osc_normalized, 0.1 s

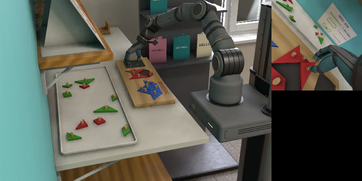R 323 -456 64, 1 2 -100, 100 -2 1, 23, tips 12 21 105, 21 57 106, 5 57 105. Base. Camera 740 1153 736, -23 -87 -44, -96 27 -3

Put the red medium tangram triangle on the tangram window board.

[0.145, 0.103, 0.016, -0.002, 0.000, -0.025, 0.42, 0.000, 0.000, 0.000, 0.000, 0.000, 0.000, 0.000, 0.000, 0.000, 0.000, 0.000, 0.000]
